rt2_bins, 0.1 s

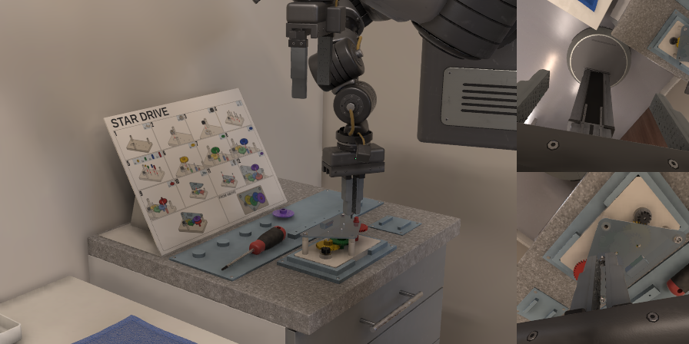R 321 -247 102, 0 0 -100, 77 64 0, 8. L 315 38 394, 0 0 -100, 0 -100 0, 110. Camera -27 1119 593, 35 -89 -29, -93 -37 0

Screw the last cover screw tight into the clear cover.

0 127 132 124 128 128 163 254 128 128 128 128 128 128 0
